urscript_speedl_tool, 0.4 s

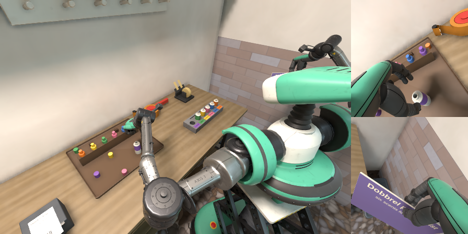R 681 375 855, 0 100 0, -1 0 100, 0, tips 15 39 124, 24 52 126, 6 52 125, -10 43 56, -22 42 51. L -184 582 567, 1 100 5, 80 2 -60, 50, tips 15 -14 125, 23 -80 126, 6 -79 125, -10 -40 66, -21 -39 60. Base. Camera 717, 1 63 77, 100 -2 0

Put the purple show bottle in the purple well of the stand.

speedl(in_tool([0.000, 0.000, 0.000, 0.00, 0.00, 0.00]), a=5) # right
rq_move(255) # right
set_thumb([0.000, 0.000, 0.000]) # right
set_index([0.001, -0.003, -0.002]) # right
set_middle([0.000, 0.000, 0.000]) # right
set_ring([0.000, 0.000, 0.000]) # right
set_little([0.000, 0.000, 0.000]) # right
speedl(in_tool([-0.031, -0.007, 0.057, 0.00, 0.01, -0.02]), a=5) # left
rq_move(120) # left
set_thumb([0.000, 0.000, 0.000]) # left
set_index([0.000, 0.000, 0.000]) # left
set_middle([0.000, 0.000, 0.000]) # left
set_ring([0.000, 0.000, 0.000]) # left
set_little([0.000, 0.000, 0.000]) # left
set_base([0.000, 0.000, 0.000])
